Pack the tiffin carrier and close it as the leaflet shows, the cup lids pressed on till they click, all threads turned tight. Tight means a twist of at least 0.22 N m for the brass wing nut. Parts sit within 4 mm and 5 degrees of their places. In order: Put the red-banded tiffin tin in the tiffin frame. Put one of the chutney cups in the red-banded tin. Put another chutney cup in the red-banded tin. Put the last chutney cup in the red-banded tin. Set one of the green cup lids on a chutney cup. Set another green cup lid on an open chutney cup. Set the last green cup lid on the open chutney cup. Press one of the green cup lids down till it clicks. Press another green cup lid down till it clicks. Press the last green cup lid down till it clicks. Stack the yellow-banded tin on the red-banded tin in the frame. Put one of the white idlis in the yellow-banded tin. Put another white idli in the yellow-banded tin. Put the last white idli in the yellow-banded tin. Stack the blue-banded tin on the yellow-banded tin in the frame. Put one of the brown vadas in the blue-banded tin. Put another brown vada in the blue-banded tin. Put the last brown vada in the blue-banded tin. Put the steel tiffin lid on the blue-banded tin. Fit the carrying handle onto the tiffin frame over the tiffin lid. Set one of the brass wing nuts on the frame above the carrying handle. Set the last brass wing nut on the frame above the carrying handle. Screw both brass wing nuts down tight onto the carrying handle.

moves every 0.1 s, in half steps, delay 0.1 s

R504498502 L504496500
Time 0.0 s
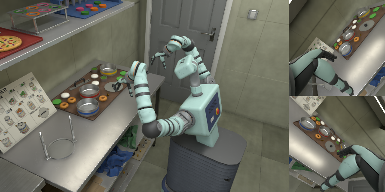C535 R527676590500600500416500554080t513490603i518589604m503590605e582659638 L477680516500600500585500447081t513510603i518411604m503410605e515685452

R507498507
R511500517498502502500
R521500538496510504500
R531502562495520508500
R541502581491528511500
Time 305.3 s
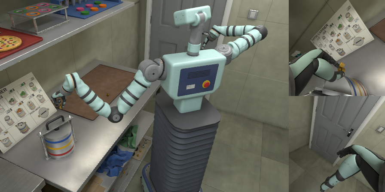C535 R621678683468594512534500594080t513490603i518589604m503590605e683622608 L394697503499600500600501493004t513473604i513449605m505462553e468706498

L545516466500496498500
L524516480
L509510491
hold
Lt500492498i502509497
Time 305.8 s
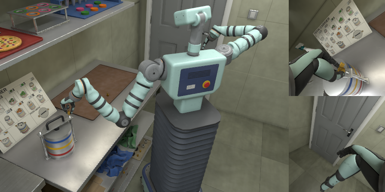C535 R621678682468594512534500594080t513490603i518589604m503590605e683622608 L406701495500600500600500496004t513473604i513449605m505462553e477711496

hold
hold
L502504498
L502510498
L500514500
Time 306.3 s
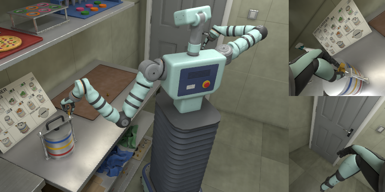C535 R621678683468594512534500594080t513490603i518589604m503590605e683622608 L406701495500600500600500496004t512473604i514450605m505462553e477711496

L500516500
L500514500
L500510500
Lt502491498
hold
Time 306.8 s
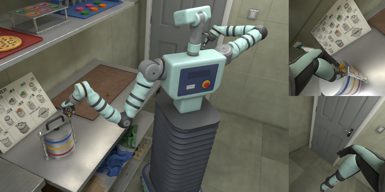C535 R621678683468594512534500594080t513490603i518589604m503590605e683622608 L405706495500600500600500496004t512472604i514449605m505462553e480713497

hold
L502498500t501496499i500505499
Lt499500500i500501500
Lt500501500i500499500
Lt500502500i500499500
Lt500503500i500498500
Lt500503500i500498500
hold
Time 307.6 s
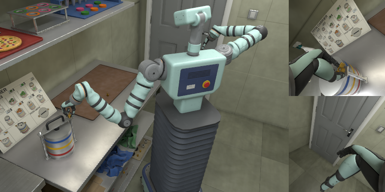C535 R621678683468594512534500594080t513490603i518589604m503590605e683622608 L406706495500600500600500496008t512475605i514446606m505462553e480713497

Lm500500502
Lt501501500m500501505
Li499499500m500502506
Lm500501506
Lm500500504
Lm500499503
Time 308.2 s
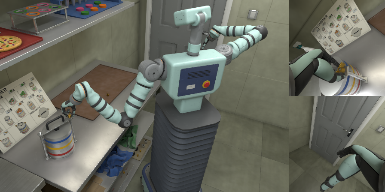C535 R621678683468594512534500594080t513490603i518589604m503590605e683622608 L406706495500600500600500496010t512477605i513445606m505464558e480713497

Lm500500502
Lm500500502
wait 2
L500486498
L500472500e484490495
L500460506e475484494
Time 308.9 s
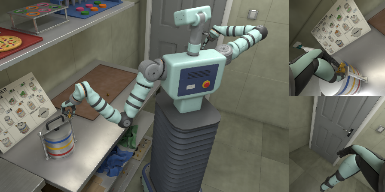C535 R621678683468594512534500594080t513490603i518589604m503590605e683622608 L406705495500600499600500496010t512477605i513444606m506464562e479712497

L499454518t500501500i500499500e473480490
L500466544502504500500e483482489
L502484570502506500500e495488484
L507500590500508500500
L514510603500510500500
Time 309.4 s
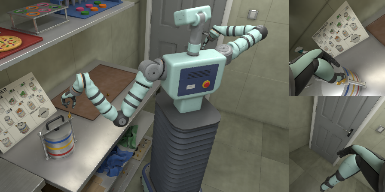C535 R621678682468594512534500594080t513490603i518589604m503590605e683622608 L405696505500600500600500494011t512478605i513443606m506464562e474708494

L519516607502512500500
L519520607502514500500e500520546
L522524605502514500500e502522552
L524528602502514500500e508522550
L526530600500514500500e510520547
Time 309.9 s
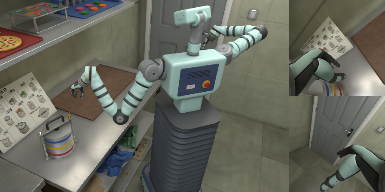C535 R621678683468594512534500594080t513490603i518589604m503590605e683622608 L410702534500600499598500483011t512478605i513443606m506464562e474712504

L530530598500514500500
L532532598502516500500
L534530596502518500500
L536530595502518498500
L536528595502518498500
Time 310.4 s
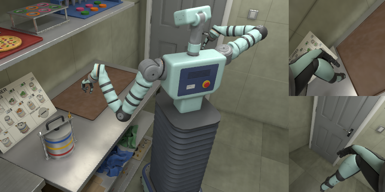C535 R621678683468594512534500594080t513490603i518589604m503590605e683622608 L418711562499600499595500468011t512478605i513443606m506464562e477717516

L538528595502518500500
L540528593502518500500
L540528593502518500500
L540530593502518500500
L539540587502516500500
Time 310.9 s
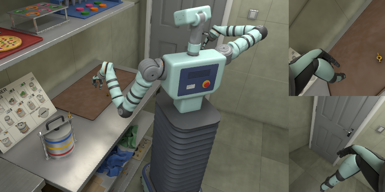C535 R621678683468594512534500594080t513490603i518589604m503590605e683622608 L429720590500600499588500453011t512478605i513443606m506464562e479719527

L538550579502514500500
L533556564504512500500
L526558544502510500500
L516546527502506498500
L507528513502502498500e496498496
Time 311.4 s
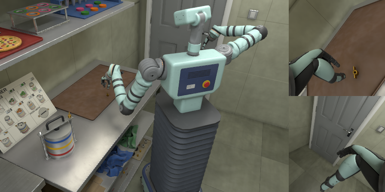C535 R621678683468594512534500594080t513490603i518589604m503590605e683622608 L439735610499600500581500442011t512478605i513443606m506464562e480719532

L502512504502502500500
L500502498
hold
hold
hold
hold
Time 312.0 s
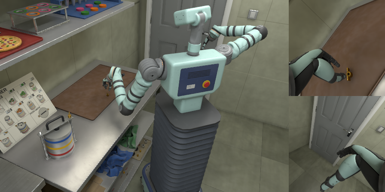C535 R621678683468594512534500594080t513490603i518589604m503590605e683622608 L440739612500600501580500441011t512478605i513443606m506464562e480719531

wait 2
L498512496
L498526496
L500538498500498500500
L500544498
L500534498500500500500
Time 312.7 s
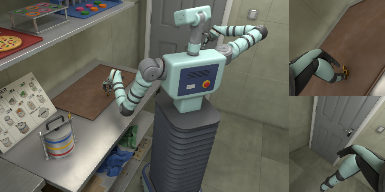C535 R621678683468594512534500594080t513490603i518589604m503590605e683622608 L440746612500600500581500441011t512478605i513443606m506464562e480719530

L500518498
L500508498
L500500498
hold
Lt500496500i500505500
Lt500494500i500507500
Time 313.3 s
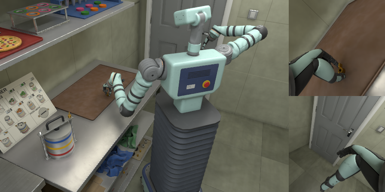C535 R621678683468594512534500594080t513490603i518589604m503590605e683622608 L440750612500600500581500441011t512478605i513443606m506464562e481720529

hold
Lt501495500i501508500
Lt501497499i501505499
Lt501493498i501508497m500500498
Lt501491497i502509496m500500497
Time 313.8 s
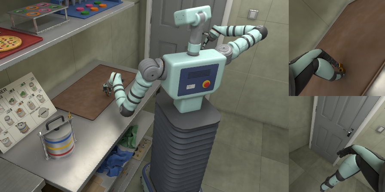C535 R621678683468594512534500594080t513490603i518589604m503590605e683622608 L440750612500600500581500441005t512474605i513449607m506464562e481720529

Lt501490497
Lt501489497i502510497m500500497
Li501510497m500500497
hold
L500496498
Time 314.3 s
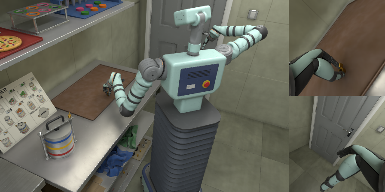C535 R621678683468594512534500594080t513490603i518589604m503590605e683622608 L440750612500600500581500441004t513473605i514450606m506464558e481720529

L500488498m500500497
L500474496
L495452492
L491436485m500499498
L477436464500498500500
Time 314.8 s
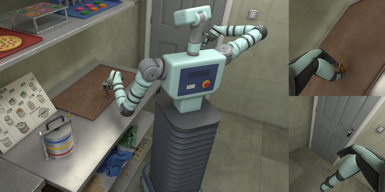C535 R621678683468594512534500594080t513490603i518589604m503590605e683622608 L439744612500600500581500441004t513473605i513450606m506463555e481720529

L463442441500496500500e480492474
L454450423
L449460416498496500500
L449466414
L449468414500496500500
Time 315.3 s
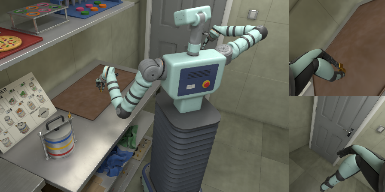C535 R621678683468594512534500594080t513490603i518589604m503590605e683622608 L429730595500600500582500443004t513473605i513450606m506462553e476717521

L449468412500496500500
L449470412500496500500
L449470412500496500500
L449470412498496500500
L449470412498494500500
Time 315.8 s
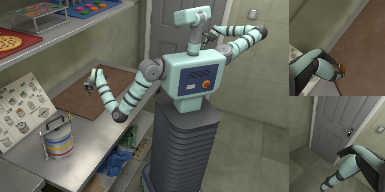C535 R621678683468594512534500594080t513490603i518589604m503590605e683622608 L415722571500600501584500446004t513473605i513450606m506462553e472712505

L451470412
L451470412500496502500
L451468412500494502500
L451468410498492500500e492474471
L451470412498492500500e490476475
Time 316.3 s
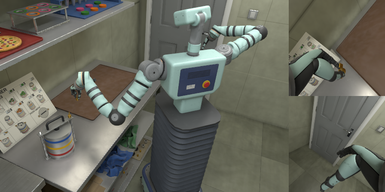C535 R621678683468594512534500594080t513490603i518589604m503590605e683622608 L401714546500600501587500450004t513473605i513450606m506462553e470704492

L453470412500494500500e490474475
L455470411500494500500
L457470409498492502500
L457472409498492502500
L458472407498492500500
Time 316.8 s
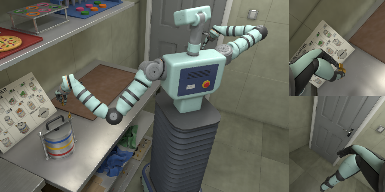C535 R621678683468594512534500594080t513490603i518589604m503590605e683622608 L387706521500600501590500456004t513473605i513450606m506462553e467696485

L462472407498492500500
L464472405498492502500e485470489
L466474404498494502500e481468491
L470476402498494500500e481462489
L474478402498494500500
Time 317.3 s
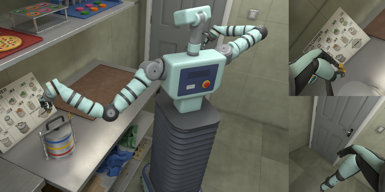C535 R621678682468594512534500594080t513490603i518589604m503590605e683622608 L376699495500600501592500461004t513473605i513450606m506462553e462686481

L480484401498494502500
L492492404498494500500
L510506421498496500500
L525518440496496500500
L527518460
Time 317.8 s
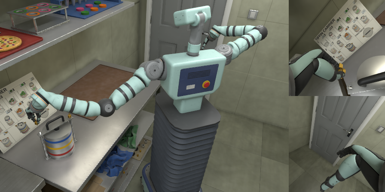C535 R621678682468594512534500594080t513490603i518589604m503590605e683622608 L373696469500600501594500465004t513473605i513450606m506462553e459676477

L520510478
L511504491
hold
hold
hold
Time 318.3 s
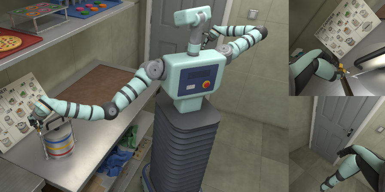C535 R621678682468594512534500594080t513490603i518589604m503590605e683622608 L377700463500600500594500466004t513473605i513450606m506462553e463679474

hold
hold
L502496504
hold
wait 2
L502502502
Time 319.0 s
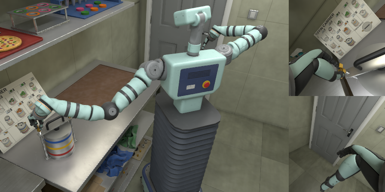C535 R621678682468594512534500594080t513490603i518589604m503590605e683622608 L377700463500600500594500467004t513473605i513450606m506462553e463679474

L502510502502500502500
L502514500
L502514500
L502512502
L502506502
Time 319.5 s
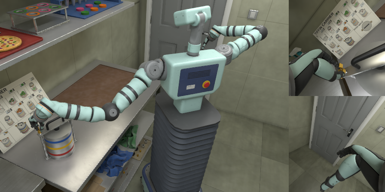C535 R621678682468594512534500594080t513490603i518589604m503590605e683622608 L377703463500600501594501467004t513473605i513450606m506462553e464681475

hold
L500498500
hold
L502498502
hold
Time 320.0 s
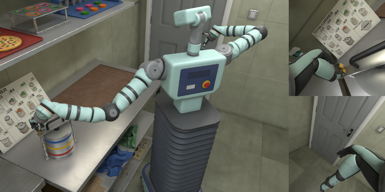C535 R621678682468594512534500594080t513490603i518589604m503590605e683622608 L377705463500600501594501467004t513473605i513450606m506462553e464681475

hold
Lt501493498i501508498
Lt500497499i500503499
Lt500501500i500499500
Lt500501500i500499500
Lt500502500i500498500
Lt500503500i500498500
Lt500505500i499495499m500500501
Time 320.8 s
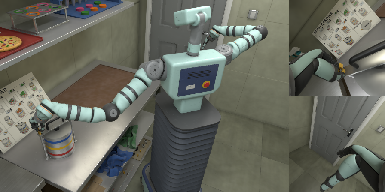C535 R621678682468594512534500594080t513490603i518589604m503590605e683622608 L377705463500600501594501467007t512475605i513448606m506462553e464682475

Lt501503500i500496499m500501504
Lt501501500m500501503
Li500499500m500501506
Lt500499500i500501500
Li500501500m500500504
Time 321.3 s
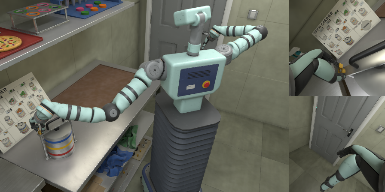C535 R621678682468594512534500594080t513490603i518589604m503590605e683622608 L377705463500600501594501467012t513478605i513443605m506464558e464682475

hold
Lm499500502
hold
L500494500
L500482500
L502468502
L502446502
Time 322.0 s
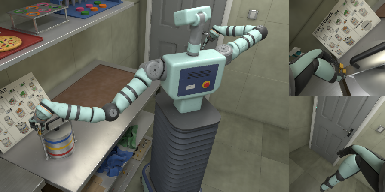C535 R621678682468594512534500594080t513490603i518589604m503590605e683622608 L377704463500600501594500467011t513477605i513444605m505464562e464681475

L502430500
L502440502e490474497
L502460502
L500478502
hold
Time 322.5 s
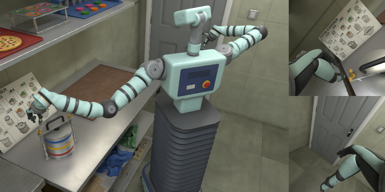C535 R621678682468594512534500594080t513490603i518589604m503590605e683622608 L378690463500600501594501467011t513477605i513444605m505464562e462674473

hold
hold
Rm500499500
Ri498500500m500487500
Ri497500500m500460488
Ri496500500m501453471
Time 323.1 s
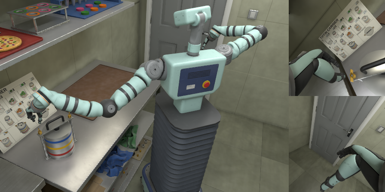C535 R621678682468594512534500594080t513490603i517589604m503583605e683622608 L377689463500600501594501467011t513477605i513444605m505464562e462674473

Rm502462460
Ri498500500m502482467
hold
Rm500499494
hold
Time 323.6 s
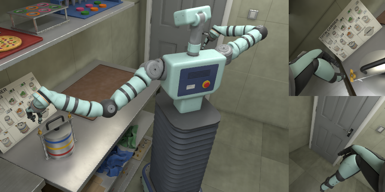C535 R621678682468594512534500594061t513490603i513589604m505537563e683622608 L377689463500600501594501467011t513477605i513444605m505464562e462674473

B498502503
B492509510
B484518520
B476527531
B470534539
